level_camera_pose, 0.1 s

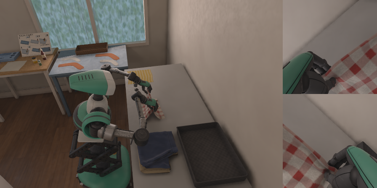R 24 1064 1138, 10 99 3, 97 -10 24, 0, tips 16 45 122, 20 60 125, 4 60 125, -13 56 122, -28 57 109. L -13 1060 1348, 9 100 1, -99 9 -11, 0, tips 18 -45 122, 21 -60 125, 4 -59 125, -13 -56 122, -28 -57 109. Base. Camera 1173, -4 62 78, 100 6 0
R506766535510599503597490524000t500500500i500500500m500500500r500500500l500500500 L497765587509600501401509489000t500500500i500500500m500500500r500500500l500500500 B500500500

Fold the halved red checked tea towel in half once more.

R509758535513599504596487523000t503520490i500484494m501494498r500499500l501499500 L501757588512599502401512490000t501480490i499515495m501506498
